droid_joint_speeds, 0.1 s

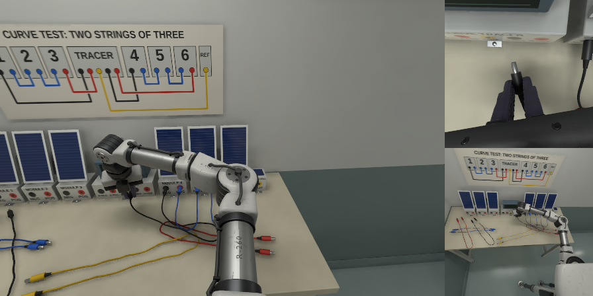R joints 11 96 -86 85 83 -85 56, 779 325 83, 24 9 -97, 33 -94 0, 14. Torso joints 654. Base. Head 0 30. Camera 260 0 571, 87 0 -50, 0 -100 0

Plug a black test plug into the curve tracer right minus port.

[-0.26, -0.09, -0.11, -0.38, -0.15, -0.06, 0.61, 1.00, 0.002, 0.000, 0.000, 0.00, 0.00, 0.00]
